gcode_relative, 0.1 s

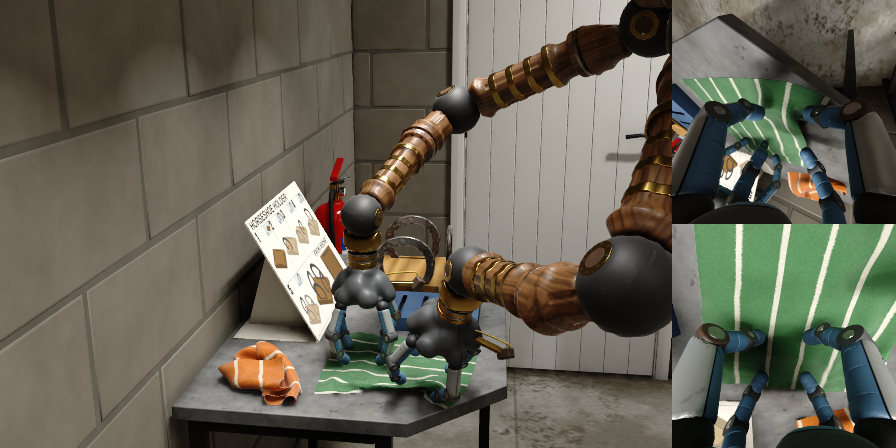R 630 -36 19, 0 0 -100, 64 77 0, 80, tips 0 -50 179, 50 0 179, 0 50 179, -49 0 179. L 490 99 43, 29 -45 -84, -45 72 -54, 80, tips 0 49 178, 50 0 179, 0 -50 179, -50 0 179. Base. Camera 364 1432 682, 20 -94 -26, -98 -20 -3

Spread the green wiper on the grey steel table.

T1 G91 G1 X0.0 Y0.0 Z0.0 A0.0 B0.0 C0.0 S80.3
T2 G91 G1 X-1.9 Y4.2 Z-0.1 A-0.1 B0.1 C2.5 S85.8
